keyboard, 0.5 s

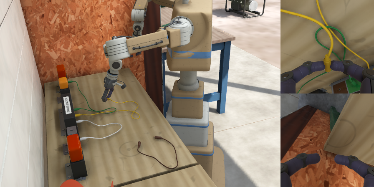R -87 713 1852, -19 95 24, -79 0 -61, 24, tips 0 -20 130, 0 20 130. L -234 768 1364, -31 95 6, -32 -5 -95, 7, tips 0 13 129, 0 -11 130. Base. Camera 1631, -3 48 88, 100 6 0

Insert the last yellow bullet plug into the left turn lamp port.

R> s1 L> a11 r1 s111 k1 q11 j1 x7
